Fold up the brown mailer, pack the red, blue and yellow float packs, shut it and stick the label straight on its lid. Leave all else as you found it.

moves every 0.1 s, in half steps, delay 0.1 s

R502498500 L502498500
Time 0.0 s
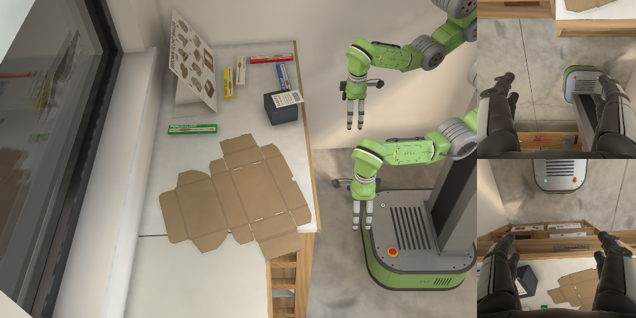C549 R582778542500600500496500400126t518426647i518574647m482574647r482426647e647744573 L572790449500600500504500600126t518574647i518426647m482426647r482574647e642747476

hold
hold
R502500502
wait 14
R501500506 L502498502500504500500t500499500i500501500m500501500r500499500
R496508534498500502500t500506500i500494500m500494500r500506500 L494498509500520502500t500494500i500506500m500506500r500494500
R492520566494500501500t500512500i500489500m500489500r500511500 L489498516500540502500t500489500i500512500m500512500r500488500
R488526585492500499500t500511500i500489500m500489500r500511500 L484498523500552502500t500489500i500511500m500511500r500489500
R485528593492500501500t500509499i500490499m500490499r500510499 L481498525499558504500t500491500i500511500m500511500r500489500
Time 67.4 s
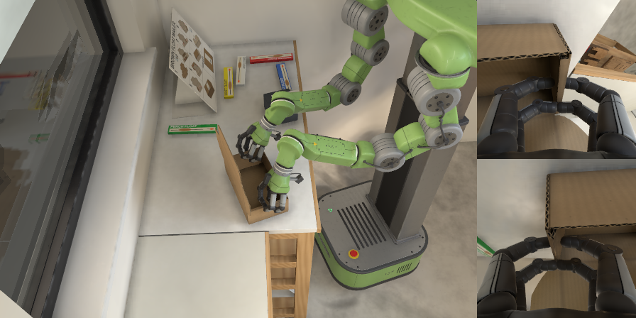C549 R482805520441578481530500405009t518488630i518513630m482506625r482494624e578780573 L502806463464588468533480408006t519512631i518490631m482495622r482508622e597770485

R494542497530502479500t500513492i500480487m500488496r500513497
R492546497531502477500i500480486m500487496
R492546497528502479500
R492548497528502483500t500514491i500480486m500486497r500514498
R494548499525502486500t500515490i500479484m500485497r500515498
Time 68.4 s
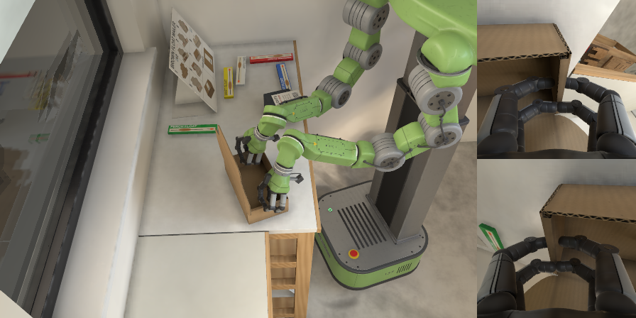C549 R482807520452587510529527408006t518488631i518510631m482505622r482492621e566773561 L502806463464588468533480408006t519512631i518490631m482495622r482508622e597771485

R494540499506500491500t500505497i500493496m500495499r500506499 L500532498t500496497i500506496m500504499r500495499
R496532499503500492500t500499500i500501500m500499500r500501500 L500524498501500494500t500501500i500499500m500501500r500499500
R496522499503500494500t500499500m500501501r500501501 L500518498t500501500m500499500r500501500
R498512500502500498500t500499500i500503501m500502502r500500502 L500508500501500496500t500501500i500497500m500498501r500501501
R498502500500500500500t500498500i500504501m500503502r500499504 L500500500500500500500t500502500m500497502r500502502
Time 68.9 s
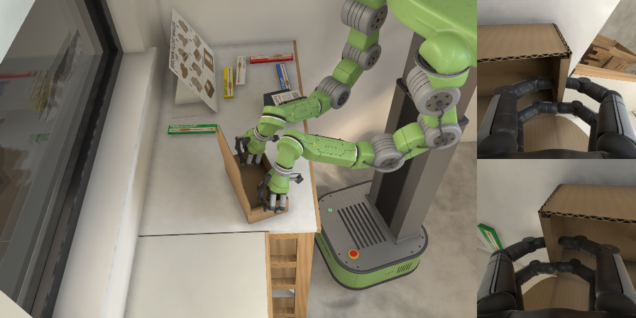C549 R482807520453588511530527408009t518486631i518511631m482505621r482491619e567773562 L501807463465588468532480408009t519514631i518490631m482495621r482508621e597771485

R500494500500500500500t500494499i500508500m500507503r500494505 L500492500t500506500i500492501m500493504r500507504
R504480501t500490501i500510500m500513506r500484510 L502478500t500510501i500489500m500488506r500516507
R506466501t500493500m500512506r500480510 L506466501t499507500m500488506r500514507
R509458506497492493500t500498500m500510506r500489506 L512460502505508495500t499503500m500491505r500507505
R514460513495482483500t500501499r500498502 L516460499510518488500t500499499m500495503r500501502
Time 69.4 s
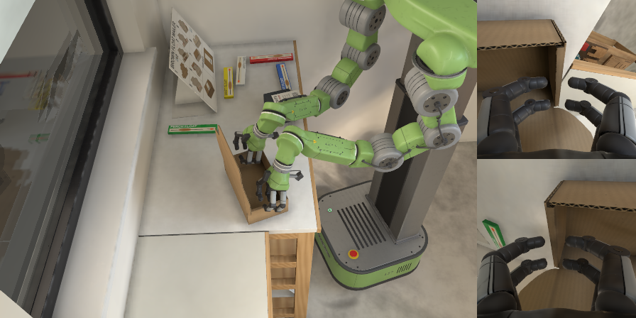C549 R482801520454588509533526409029t518476631i518522631m482519628r482473630e567771562 L502800463465589471530481407030t518524631i518478631m482481629r482523630e597769485

R513464517494474475500m500503502r500504500 L517464495515526482500t500499499m500497502
R511472516494470468500r500504500 L518472493518532477500m500498501
R511476516494468466500 L518474493519534475500
R511476516494468468500m500501500 L518476493519534475500
R510478514495474473500 L515480495516528479500
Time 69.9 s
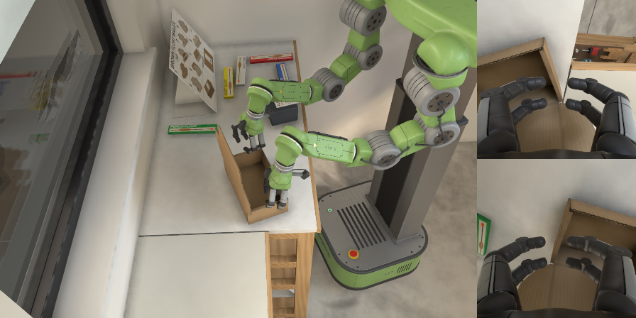C549 R486793524479598494561508421029t518477631i518522631m482522630r482477630e560762564 L507792462479598494499493400029t518523630i518477631m482478630r482522630e591760480

R508482512496480479500 L513484496513522484500
R507490507498488489500 L509490498508512491500r500500501
hold
hold
hold
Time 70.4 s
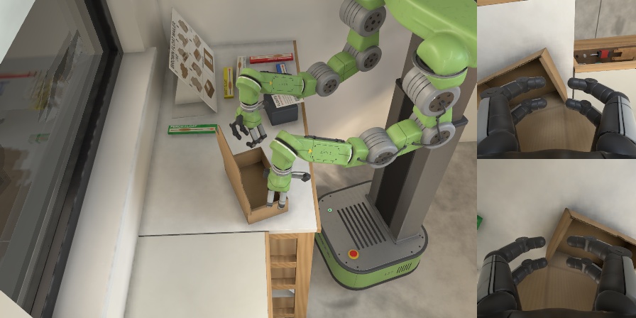C549 R488791525490599490569500428029t518477631i518522631m482522630r482477630e557758564 L509790461486599502488500401030t518523630i518477631m482478630r482522631e588755478

hold
hold
R502500502 L504500501
R505498505
L504500501
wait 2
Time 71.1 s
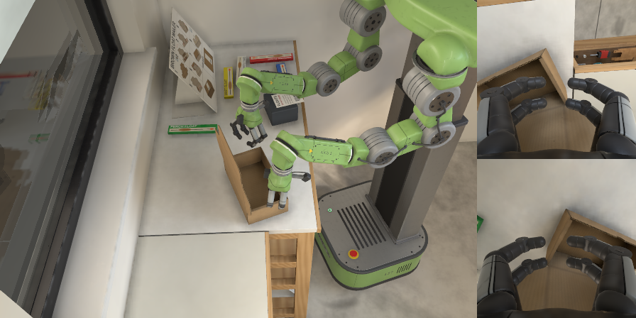C549 R488791526489599490569500427029t518477631i518522631m482522630r482477630e558758565 L509790461486599502489500401030t518523630i518477631m482478630r482522631e588755478

hold
Lt500502502i500498502m500498502r500502502
Lt500512511i500488511m500487511r500513511
Lt500531517i500469517m500468517r500531516
Lt500541513i500462513m500461513r500539513
Lt500536504i500468505m500467505r500533505
Li500478499m500478499r500522499
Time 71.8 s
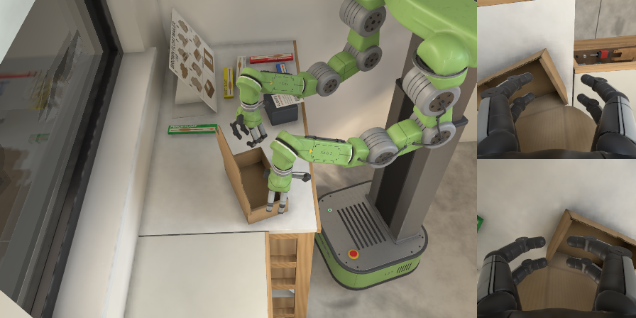C549 R488791526490599490569500427029t518477631i518522631m482522630r482477630e558758565 L509790461486599502489500401103t518561648i518442648m482442648r482558648e588755478

hold
hold
hold
Rt500498502i500502501m500502502r500498502
Rt500488511i500513510m500513511r500487511
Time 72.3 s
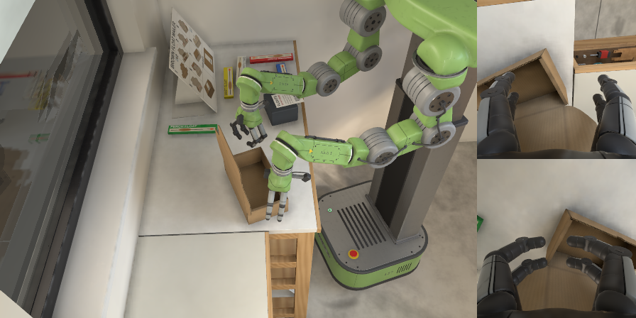C549 R488791526490599490569500427029t518477631i518522631m482522630r482477630e558758565 L509790461486599502489500401126t518574647i518426647m482426647r482573647e588755478

Rt500472516i500531517m500531517r500469517
Rt500458512i500539513m500539513r500461513
Rt500468505i500533505m500532505r500468505
Rt500479499i500522499m500522499r500478499
Rt500490499
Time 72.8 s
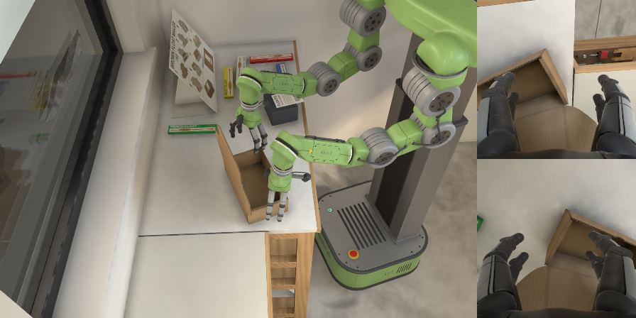C549 R488791526490599490569500427117t518433648i518567648m482566648r482434648e558758565 L509790461486599502489500401126t518574647i518426647m482426647r482573647e588755478

Rt500495499r500495499
hold
R502494500e500488500 L502494500
R502482500e500476500 L502482500
R502470500e500486500 L502470500e498468500
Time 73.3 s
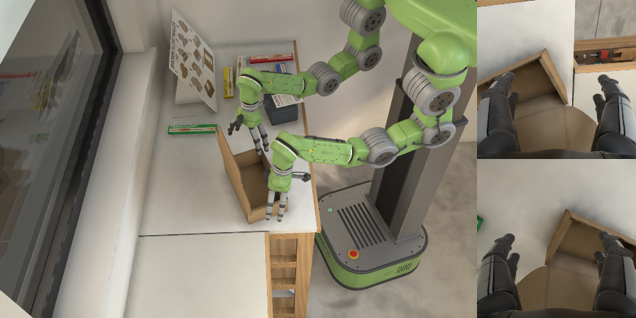C549 R488790526490599490569500428126t518426647i518574647m482574647r482426646e558756565 L509789461486599502489500401126t518574647i518426647m482426647r482573647e588753478

R504468501e498468500 L504468503e498466500
R502476500e502474500 L504476503e498476500
Re496484497
hold
L500498500
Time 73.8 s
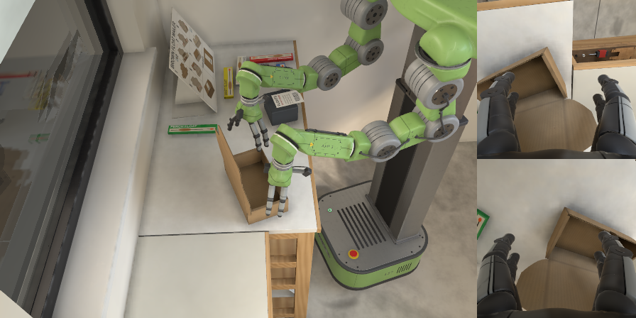C549 R488784526490599490569500427126t518426646i518574647m482574646r482426646e558751565 L509784462486599502489500401126t518574647i518426647m482426647r482573647e588748479

hold
hold
R510500536t500505500i500495500m500495500r500505500 L526502478500502500500t500495500i500504500m500504500r500496500
R515502574500502500500t500511500i500490500m500490500r500510500 L553508455500504500500t500490500i500510500m500510500r500490500
R519502595t500512500i500488500m500488500r500512500 L569512444500504498500t500489500i500512500m500512500r500488500
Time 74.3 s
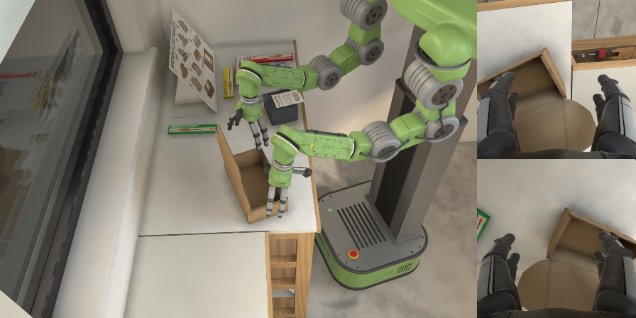C549 R489785531489599490569500427125t518430647i518570647m482570647r482430647e561752568 L512785458486599502488500401125t518570647i518429647m482429647r482571647e592750478

R522502602500502498500t500510500i500489500m500489500r500511500 L574512438498504498500t500491500i500511500m500511500r500489500
R521506606502504498500t500506500i500489500m500489500r500511500 L573514434498506498500t500493500i500511500m500511500r500489500
R519506607t500505500i500489500m500489500r500511500 L573514432498508498500t500495500i500511500m500511500r500489500
R519506607502502498500t500505500i500489500m500489500r500511500 L573512432498514498500t500495500i500511500m500511500r500489500
R519506605502504498500t500506500i500489500m500489500r500511500 L573508434497520495500t500494500i500511500m500511500r500489500
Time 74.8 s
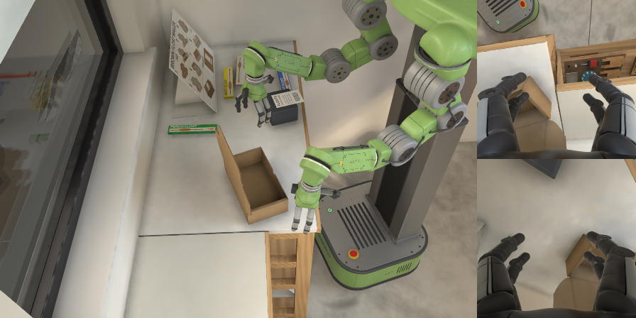C549 R494786559490599490567500426092t518444647i518552647m482552647r482448647e571753578 L532788440487599503481500402093t518556647i518448647m482448647r482552647e603753476

R521506606t500507500i500489500m500488500r500512500 L573506434495526493500t500492500i500511500m500511500r500489500
R521504606t500508500i500489500m500488500r500512500 L573504434495532493500t500492500i500511500m500511500r500489500
R521506608502504498500t500509500i500495500m500495500r500505500 L575502434496540491500t500491500i500512500m500512500r500488500
R519506607502506498500t500509500i500495500m500495500r500505500e503504515 L575500433496544491500t500491500i500512500m500512500r500488500
R519506605502508498500t500509500i500496500e497506516 L573500432496546491500t500491500i500510500m500511500r500494500
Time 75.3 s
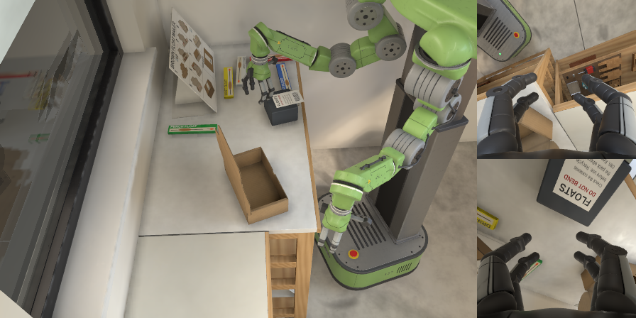C549 R499787587490599491564500424066t518456647i518538647m482537647r482462647e577753583 L552790422493600503452499412063t518544647i518465647m482465647r482535647e606754473

R519504607502510498500t500502499i500495499m500495499r500505499e495500517 L569500435494546491500t500490500i500506500m500506500r500494500e504494480
R521504608503514496500t500511498i500481496m500481496r500519496 L556498449493538493500t500488500i500504500m500503500e504490487
R521506608503518494500t500504500i500499500m500499500r500501500 L543498463495526493500t500497499i500507499m500506499r500493499e502496490
R521508608503522494500t500510499i500491499m500491499r500509499 L524500482497514495500t500489496i500519494m500519494r500481494
R519504607505526497500t500498501i500509502m500509502r500491502 L507498495t500498499i500501499m500501499r500498499
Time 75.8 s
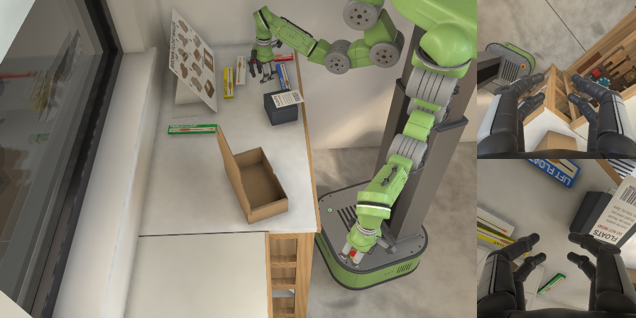C549 R504789613492599492556498417042t518467646i518526645m482525645r482474645e575752587 L567790408499600501427500432040t518530647i518474647m482474647r482527647e606753469

R519504607505526495500i500507501r500493501 L502498500t500490499i500507498m500507498r500492498
R521504608505526495500m500508501 Lt500501502i500490503m500490503r500509503
R521506608503528494500 Li500492502r500508502
R521504608503528494500
R519504605505526497500
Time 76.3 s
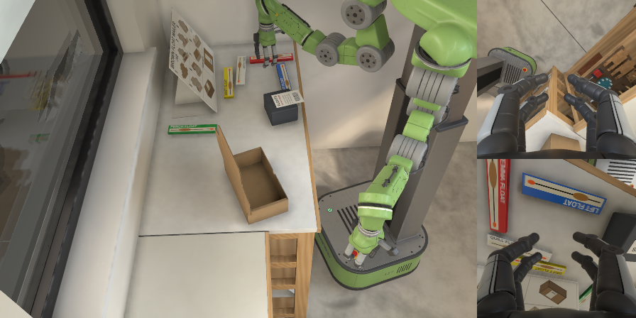C549 R510791645496600496531498405052t518466647i518534647m482534647r482466647e567750600 L568790408500600500425500433034t518526647i518476646m482476647r482524646e606753469

R519504605505526497500
R521504606505526495500
R520502601505526495500
R515502582505522497500
R511500561504516499500
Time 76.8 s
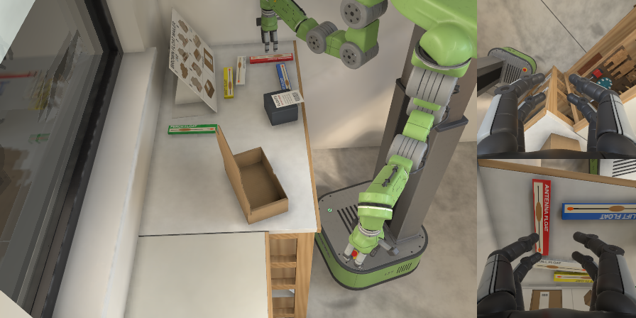C549 R515792673500600499508499400053t518466647i518534647m482534647r482466647e561747616 L568790408500600500425500433037t518526647i518474647m482474647r482526647e606753469

R508498532
hold
hold
hold
R502498500
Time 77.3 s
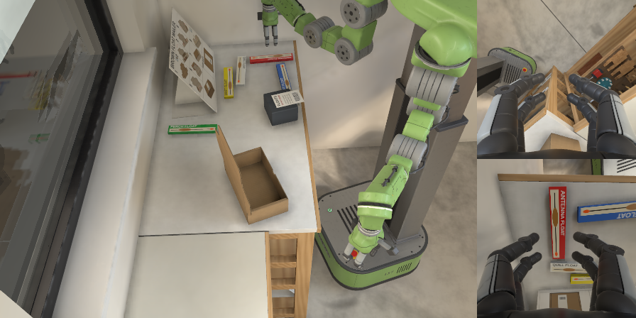C549 R516793679500600500503500400053t518466647i518534647m482534647r482466647e561747618 L568790408500600500425500433037t518526647i518474647m482474647r482526647e606753469

hold
hold
L502498498
hold
hold
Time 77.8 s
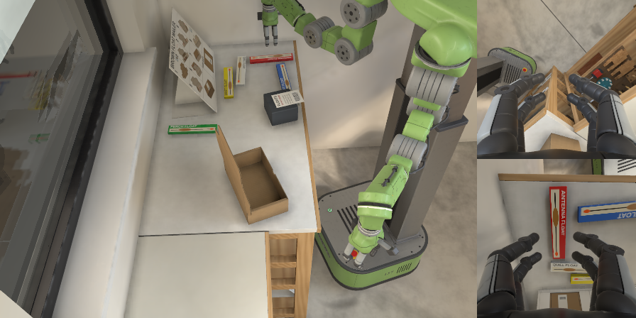C549 R516793679500600500503500400053t518466647i518534647m482534647r482466647e561747618 L568790408500600500425500433037t518526647i518474647m482474647r482526647e606753469

hold
R501536496
R499574494498502500500
R501592492
R503588496
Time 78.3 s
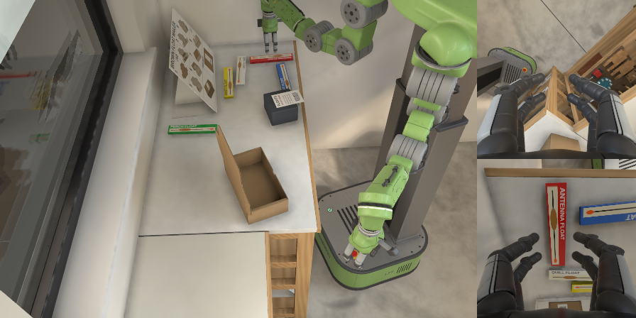C549 R515806678501600499502499400053t518466647i518534647m482534647r482466647e561753617 L568790408500600500425500433037t518526647i518474647m482474647r482526647e606753469

R503570496
R503546496
R502522498
hold
hold
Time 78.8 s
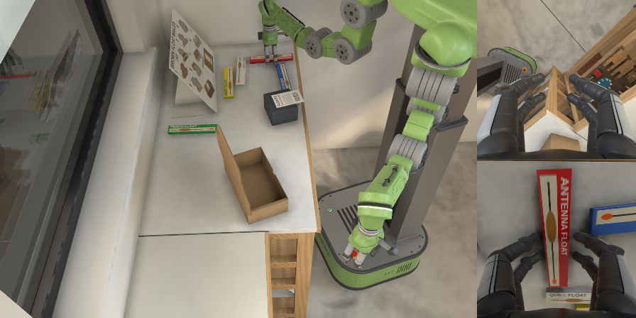C549 R515817677500600500502500400053t518466647i518534647m482534647r482466646e561758616 L568790407500600500425500433037t518526647i518474647m482474647r482526647e606753469

Rt500503500i500497500m500497500r500503500
Rt500505500i500495500m500495500r500505500
Rt500505500i500495500m500495500
Rt500505500i500495500m500495500r500505500
Rt500505500i500495500m500495500r500505500
Rt500505500i500495500m500495500r500505500
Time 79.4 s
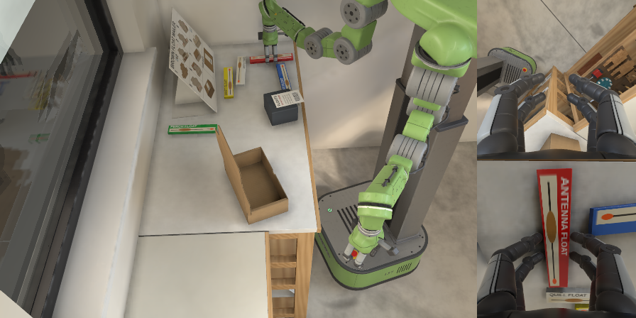C549 R515817677500600500502500400040t518472647i518529647m482529647r482471647e562758616 L568790408500600500425500433037t518526647i518474647m482474647r482526647e606753469

Rt500502500i500495500m500494500r500505500
Rt500500499i500499500m500499500r500505500
Rt500505498i500493498m500494498r500506498
Rt500511497i500487496m500487496r500512496
Rt500514496i500482494m500482494r500517495
hold
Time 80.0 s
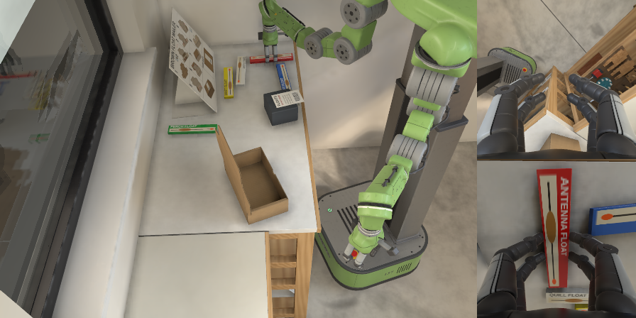C549 R515817677500600500502500400034t518475646i518525646m482525646r482475646e562758616 L568790408500600500425500433037t518526647i518474647m482474647r482526647e606753469

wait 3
R504498499
hold
R502498498
hold
hold
R502460500
R502424500
